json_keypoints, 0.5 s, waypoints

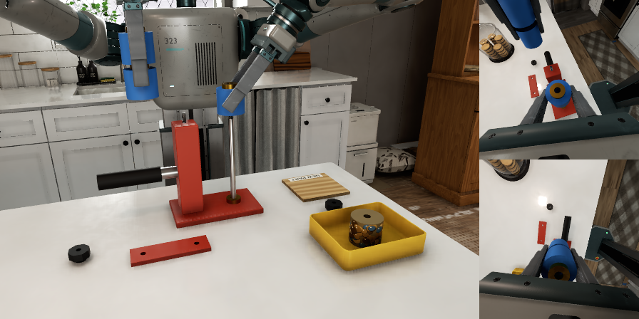R 604 -134 298, 0 0 -100, -100 -9 0, 56. L 560 30 234, -5 -61 -79, -100 8 0, 54. Base. Camera 1287 -101 388, -92 19 -35, 21 98 -2
{"right": {"points": [603.8, -133.5, 417.7, 641.5, -130.2, 297.7, 566.1, -137.4, 297.7]}, "left": {"points": [565.6, 103.5, 329.0, 522.4, 32.7, 234.6, 596.6, 26.9, 234.4]}, "base": [0.0, 0.0, 0.000]}

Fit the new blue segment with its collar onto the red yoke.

{"right": {"points": [603.5, -133.5, 419.0, 636.1, -130.8, 299.0, 571.0, -137.0, 299.0]}, "left": {"points": [565.4, 104.2, 315.3, 527.2, 32.9, 220.9, 591.4, 27.8, 220.8]}, "base": [0.1, -0.1, 0.000]}
